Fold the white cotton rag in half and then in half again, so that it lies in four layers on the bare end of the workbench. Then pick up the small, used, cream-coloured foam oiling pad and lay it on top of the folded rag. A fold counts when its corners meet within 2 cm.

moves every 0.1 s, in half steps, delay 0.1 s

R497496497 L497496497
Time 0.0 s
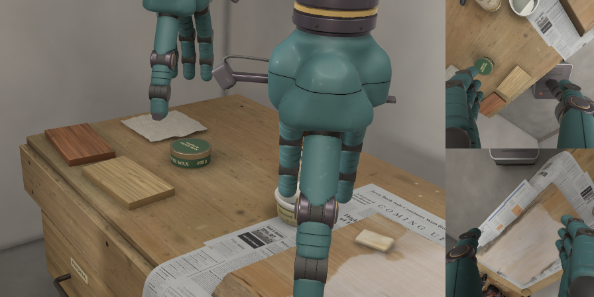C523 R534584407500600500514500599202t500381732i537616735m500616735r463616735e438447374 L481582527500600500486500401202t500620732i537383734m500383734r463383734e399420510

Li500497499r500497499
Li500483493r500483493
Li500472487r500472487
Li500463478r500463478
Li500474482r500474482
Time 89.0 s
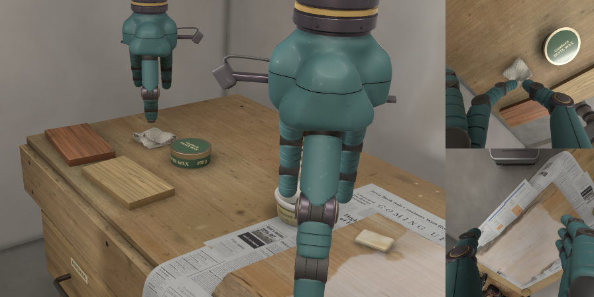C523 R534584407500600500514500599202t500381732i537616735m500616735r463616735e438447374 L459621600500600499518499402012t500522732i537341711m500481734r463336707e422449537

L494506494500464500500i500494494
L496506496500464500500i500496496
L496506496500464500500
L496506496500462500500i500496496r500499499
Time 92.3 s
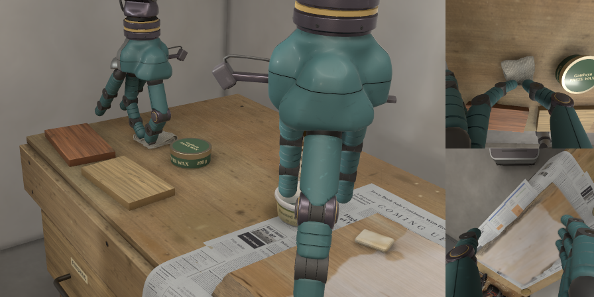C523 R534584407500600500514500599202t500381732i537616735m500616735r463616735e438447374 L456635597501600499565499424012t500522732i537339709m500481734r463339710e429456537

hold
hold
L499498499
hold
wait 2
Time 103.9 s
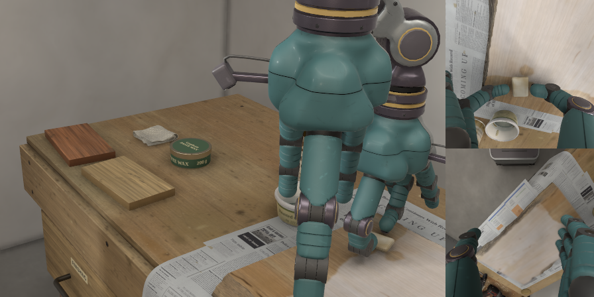C523 R534584407500600500514500599202t500381732i537616735m500616735r463616735e438447374 L572632477500600500443500418048t500539708i537336707m500463711r463335706e474488473

L496498499
L497498500
hold
L497498497
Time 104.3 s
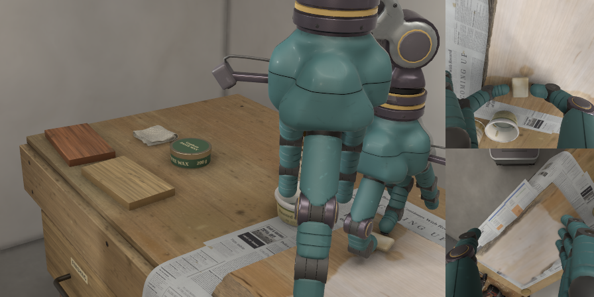C523 R534584407500600500514500599202t500381732i537616735m500616735r463616735e438447374 L572633477500600500443500418048t500539708i537336707m500463711r463335706e474489473

hold
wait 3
L497498500
hold
hold
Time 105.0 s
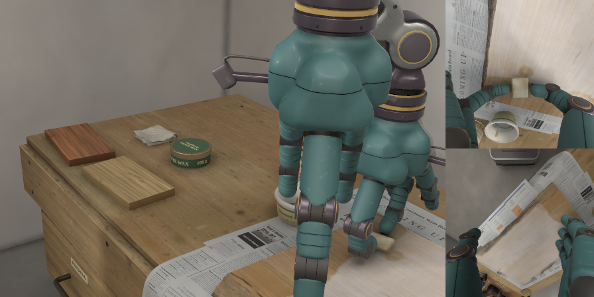C523 R534584407500600500514500599202t500381732i537616735m500616735r463616735e438447374 L572633477500600500443500418048t500539708i537336707m500463711r463335706e474489473

L497498497
hold
L497500497
hold
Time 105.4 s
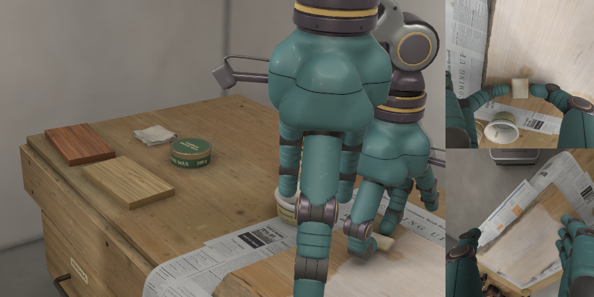C523 R534584407500600500514500599202t500381732i537616735m500616735r463616735e438447374 L572634477500600500443500418048t500539708i537336707m500463711r463335706e475489473

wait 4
L497498500
hold
L496500499
hold
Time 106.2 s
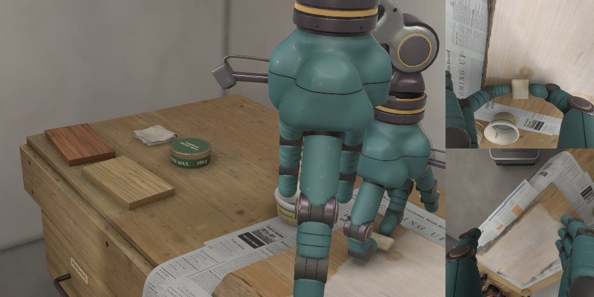C523 R534584407500600500514500599202t500381732i537616735m500616735r463616735e438447374 L572634477500600500443500418048t500539708i537336707m500463710r463335706e475490473

L496498499
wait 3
Lt500495500m500505500
Lt500490500m500510500
Lt500488500m500512500
Lt500499500i500501501m500501500r500501501
Lt500499499i500505505m500502498r500507506
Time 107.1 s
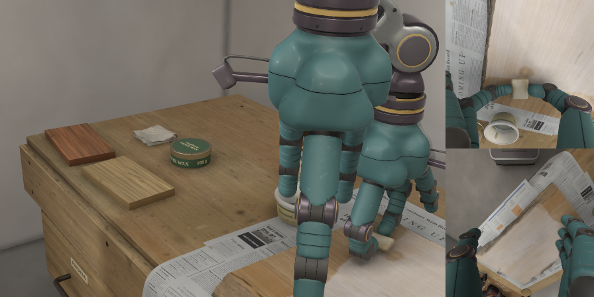C523 R534584407500600500514500599202t500381732i537616735m500616735r463616735e438447374 L572634477500600500443500418029t500530708i537336707m500473710r463335706e475490473

Lt500498498i500510508m500505497r500510508
Li500511509r500510508
Lt500497499i500511509r500510508
Lt500497500i500506504m500504500r500510507
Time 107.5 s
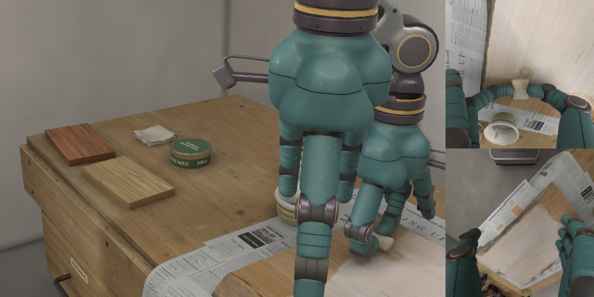C523 R534584407500600500514500599202t500381732i537616735m500616735r463616735e438447374 L572634477500600500443500418026t500530706i537349718m500475708r463345713e475490473

L497496497t500497500i500504503r500511507
Lt500497500i500504502m500503500r500511507
Lt500496499i500505503m500504499r500511506
Lr500511506
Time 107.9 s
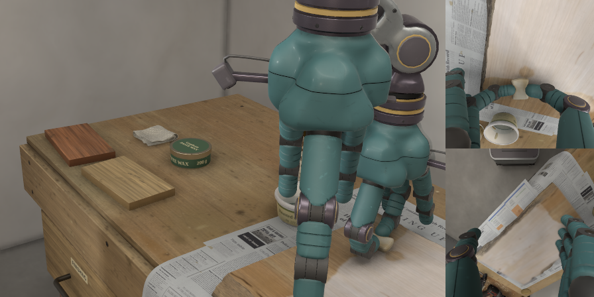C523 R534584407500600500514500599202t500381732i537616735m500616735r463616735e438447374 L572634477500600500443500418022t500528707i537357723m500478709r463358722e475490473

L496492499t500496499i500506504m500504499r500511506
L497486500t500497500i500506503r500509505
L499478499i500504502m500502500r500508504
L499474499m500501501r500503501
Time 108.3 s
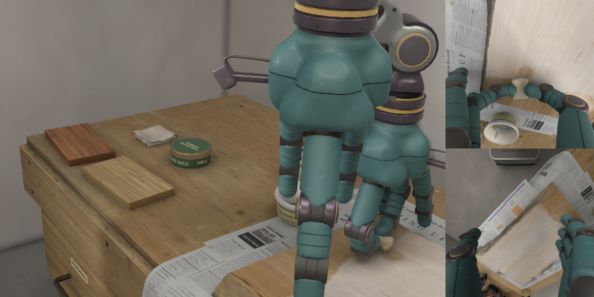C523 R534584407500600500514500599202t500381732i537616735m500616735r463616735e438447374 L572634477500600500443500418016t500525706i537364727m500480708r463371730e474489473

L497468497t500499500m500500501r500496498
L496462499i500497498r500489495
L497454497t500499500i500493495r500485492
L499444499i500489493r500485491
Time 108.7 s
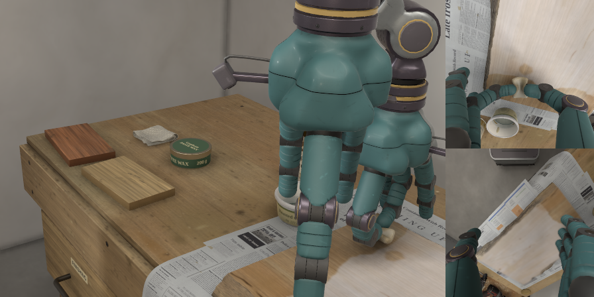C523 R534584407500600500514500599202t500381732i537616735m500616735r463616735e438447374 L572627477500600500443501418016t500524707i537364727m500480709r463367728e473483473

L499450499t500499501i500488492m500500501r500486492
L496472499i500489493r500488493
L496492499i500491494r500491494
Li500493495r500494495
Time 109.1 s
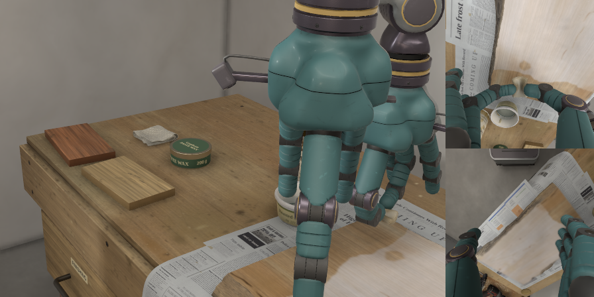C523 R534584407500600500514500599202t500381732i537616735m500616735r463616735e438447374 L572619477501600500443501418017t500524708i537349718m500479711r463349717e471480473

Li500495496r500495496
Li500496497r500496497
L487488501i500497497r500497497
L470476510500502500500i500498498r500498498
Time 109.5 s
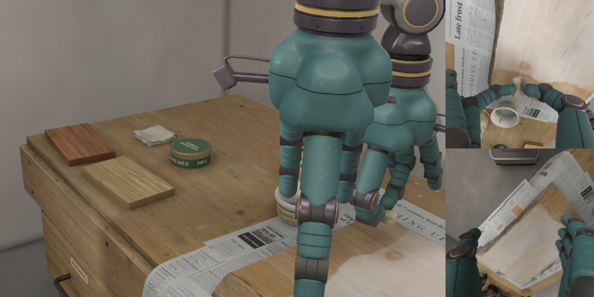C523 R534584407500600500514500599202t500381732i537616735m500616735r463616735e438447374 L572620477500600500443500418017t500524708i537342712m500479711r463342712e471480473

L448460518500504500500i500497497
L425446526
L412438533499502501500r500499499
L409438539500502503500
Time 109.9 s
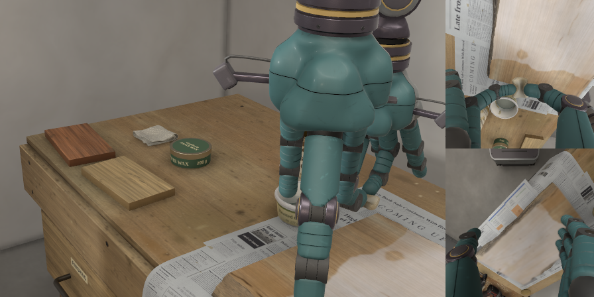C523 R534584407500600500514500599202t500381732i537616735m500616735r463616735e438447374 L562613481501600500441501419017t500524708i537344714m500479711r463341711e465467476

L411444543500504503500
L412448545
L412454553500502506500
L410458557500502506500r500499500
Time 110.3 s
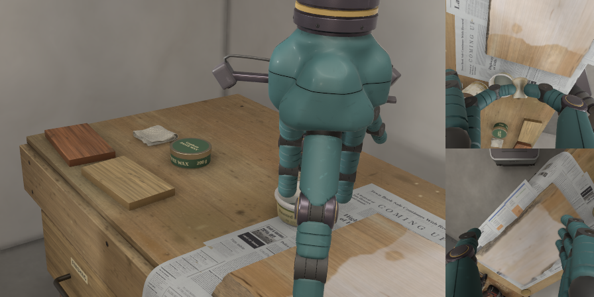C523 R534584407500600500514500599202t500381732i537616735m500616735r463616735e438447374 L544602490503600500439502421017t500524708i537343713m500479711r463341710e451447483

L412464561500504506500
L412468567
L416474571500502506500r500499499
L417480573500502506500
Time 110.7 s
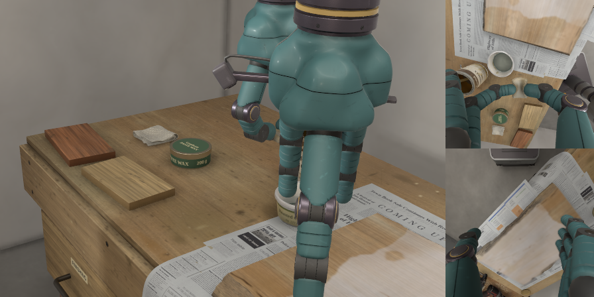C523 R534584407500600500514500599202t500381732i537616735m500616735r463616735e438447374 L523594505502600500437501422017t500524708i537343713m500479711r463340710e434434494

L419484577
L422490580501502504500
L423492581r500498498
L424496583501502504500
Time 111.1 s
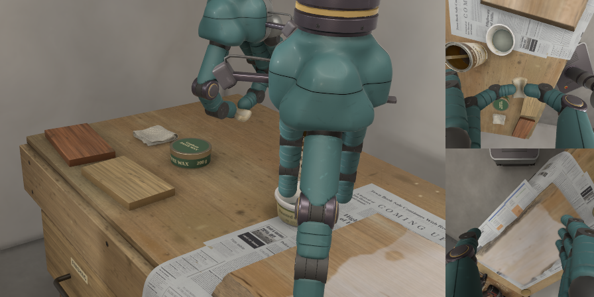C523 R534584407500600500514500599202t500381732i537616735m500616735r463616735e438447374 L507592522501600500435501424017t500524708i537343713m500479711r463340711e423429502

L426496584500504503500
L429498584
L427500586501502501500
L430504586503502503500
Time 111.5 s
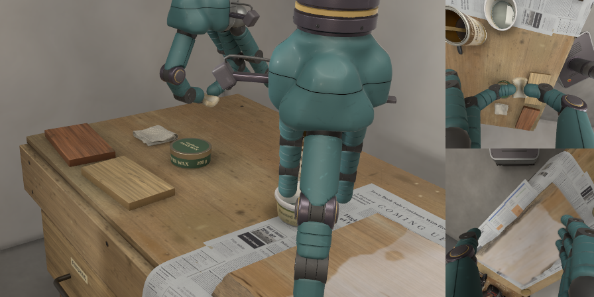C523 R534584407500600500514500599202t500381732i537616735m500616735r463616735e438447374 L493592538501600499434500425017t500524708i537343713m500479711r463342712e416427509

L434506587501502501500
L437510590501502501500
L441512594501502501500
L445516593501502501500
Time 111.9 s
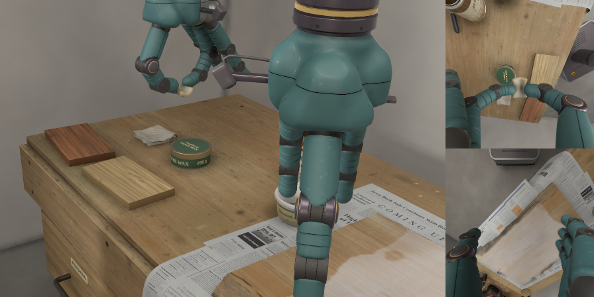C523 R534584407500600500514500599202t500381732i537616735m500616735r463616735e438447374 L478594560501600499432500427017t500524708i537343713m500479711r463342712e410428518

L451520593501502501500
L457526596503502500500
L461530597503502500500
L462536596503502500500
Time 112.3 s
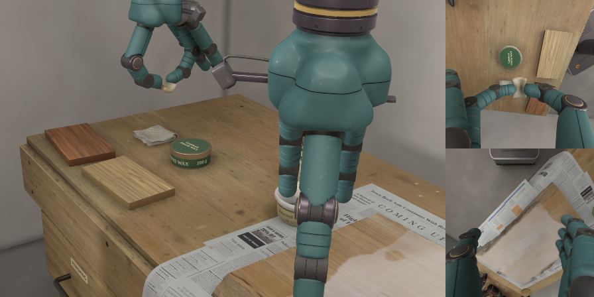C523 R534584407500600500514500599202t500381732i537616735m500616735r463616735e438447374 L468600580500600499430499428017t500524708i537343713m500479711r463342712e412435527

L468546590504502499500
L471556585504502499500
L475562569
L483562548
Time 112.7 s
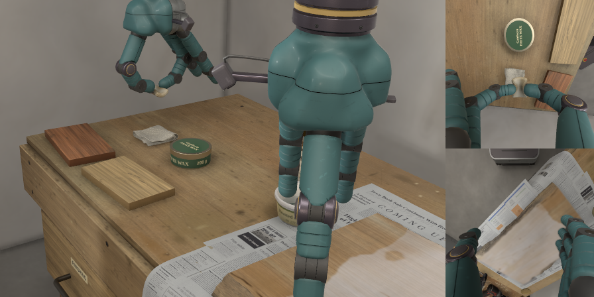C523 R534584407500600500514500599202t500381732i537616735m500616735r463616735e438447374 L463610598499600498429498430017t500524708i537343713m500479711r463342712e415443536

L490554527506500497500
L493542510
L497524500
L499508496
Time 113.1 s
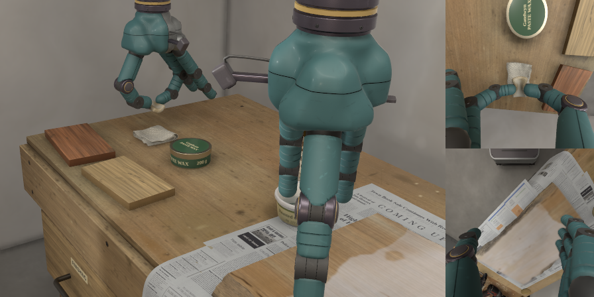C523 R534584407500600500514500599202t500381732i537616735m500616735r463616735e438447374 L460623605499600499429499430017t500524708i537343713m500479711r463342712e419453543

hold
hold
hold
hold
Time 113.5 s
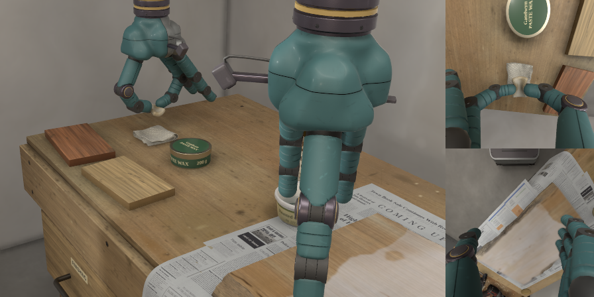C523 R534584407500600500514500599202t500381732i537616735m500616735r463616735e438447374 L460624605500600500429500430017t500524708i537343713m500479711r463342712e419453543

hold
L500496497
hold
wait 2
L497506497
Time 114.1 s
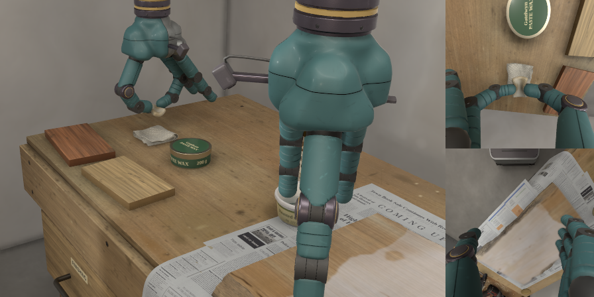C523 R534584407500600500514500599202t500381732i537616735m500616735r463616735e438447374 L460624605500600500429500430017t500524708i537343713m500479711r463342712e419453543

L497520497
L496536499
L496542499
L496540499
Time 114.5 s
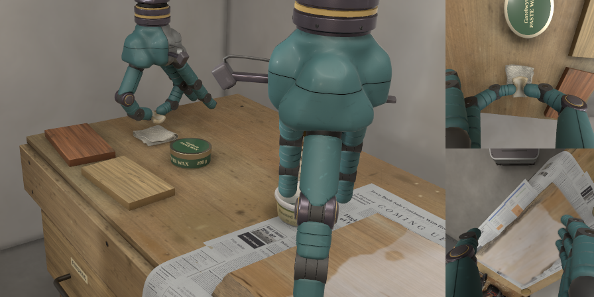C523 R534584407500600500514500599202t500381732i537616735m500616735r463616735e438447374 L460630605500600500429500430017t500524708i537343713m500479711r463342712e420456544

L496532499
L497522497
L499514499
L499504499
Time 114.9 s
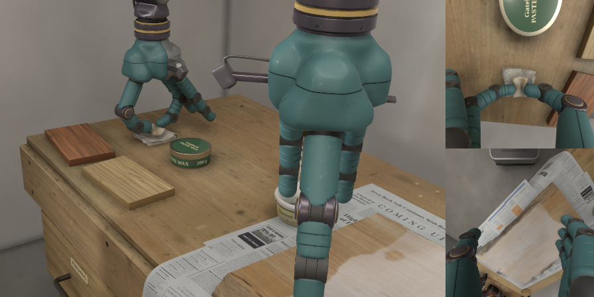C523 R534584407500600500514500599202t500381732i537616735m500616735r463616735e438447374 L460638605500600500429500430017t500524708i537343713m500479711r463342712e423461547

hold
hold
hold
hold
Lt500501500i500496496m500499500r500495495
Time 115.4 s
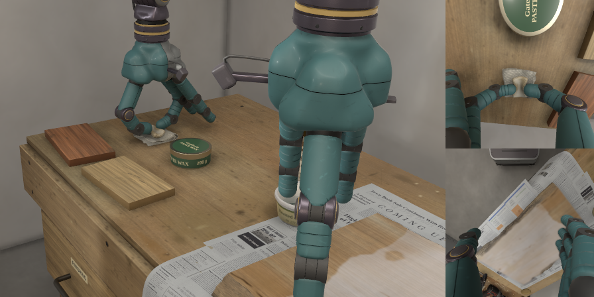C523 R534584407500600500514500599202t500381732i537616735m500616735r463616735e438447374 L460638605500600500429500430017t500524708i537343713m500479711r463342712e423462547

Lt500507500m500493500r500494494
Lt500513501i500496496m500487500
Lt500514501i500496496m500487500r500496496
Lt500511500m500490500
Lt500505500i500494495m500496500r500496496
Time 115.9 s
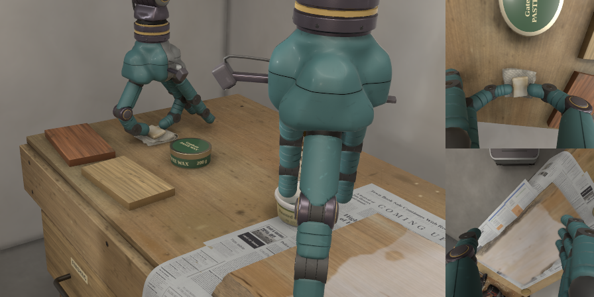C523 R534584407500600500514500599202t500381732i537616735m500616735r463616735e438447374 L460638605500600500429500430043t500536709i537347716m500466711r463343713e423462547

L499492499t500502499i500492494r500496496
L499482499r500496497
L497466497i500494494
L497450497i500494494r500493494
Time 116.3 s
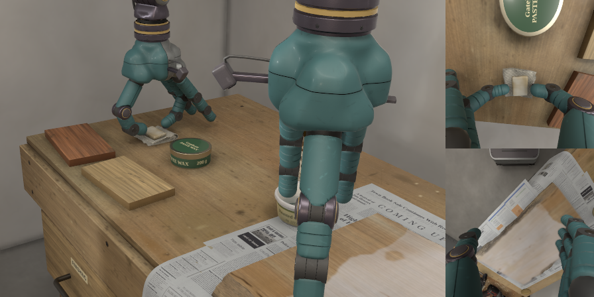C523 R534584407500600500514500599202t500381732i537616735m500616735r463616735e438447374 L460637605500600500429500430048t500540708i537342712m500463711r463346715e423461547

L497430497r500494494
L497416497r500494494
L497408500r500494494
L497410500r500493494
